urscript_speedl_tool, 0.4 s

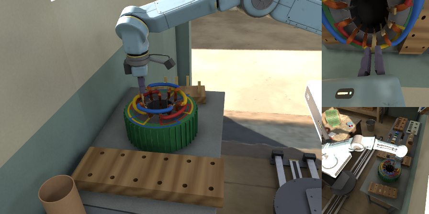R -87 386 705, 0 100 2, 2 2 -100, 10. Base. Camera 561, -4 55 84, 100 8 0

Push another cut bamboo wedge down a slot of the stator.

speedl(in_tool([0.002, 0.002, 0.087, 0.00, 0.00, 0.00]), a=5)
rq_move(255)
set_base([0.000, 0.000, 0.000])
